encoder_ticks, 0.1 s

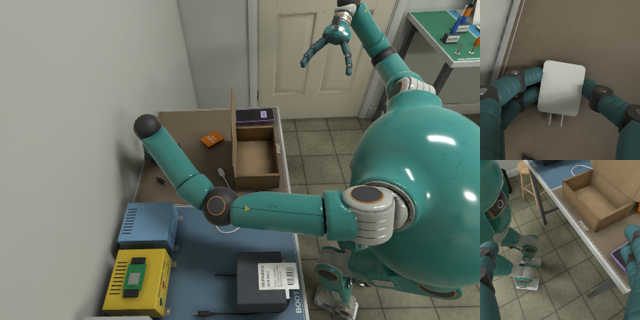R joints 53 78 28 116 -40 94 -120, 360 -228 231, -6 83 -55, 100 7 -1, 126, tips 0 -75 146, 12 74 147, -12 74 147. L joints 104 48 -38 53 -106 85 -113, 747 203 22, 28 -29 -91, -71 -71 1, 38, tips 0 29 145, 12 -24 147, -12 -27 146. Torso joints 305. Base. Camera 153 635 763, 36 -55 -76, -86 -50 -5
2656,2930,2368,3369,1587,3114,680,126,0,-75,146,12,74,147,-12,74,147,3226,2591,1619,2649,842,3013,765,38,0,29,145,12,-24,147,-12,-27,146,305,0,0,2048

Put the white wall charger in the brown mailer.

2656,2930,2368,3369,1587,3114,680,126,0,-75,146,12,74,147,-12,74,147,3229,2591,1619,2648,843,3015,765,23,0,21,143,12,-17,145,-12,-21,145,305,0,0,2048
